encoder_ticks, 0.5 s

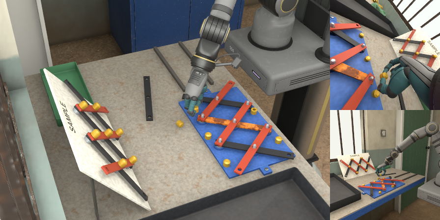R joints -4 23 30 110 -31 14 20, 473 259 46, 0 0 -100, 82 57 0, 4, tips 14 27 90, 18 50 93, 5 37 53. Torso joints 477. Base. Camera 907 1035 830, -31 -68 -66, -92 40 2
2008,2315,2386,3297,1700,2208,2277,4,14,27,90,18,50,93,5,37,53,477,0,0,2048

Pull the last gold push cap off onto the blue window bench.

2002,2440,2337,3217,1674,2167,2235,0,15,36,85,17,42,87,5,37,53,477,0,0,2048
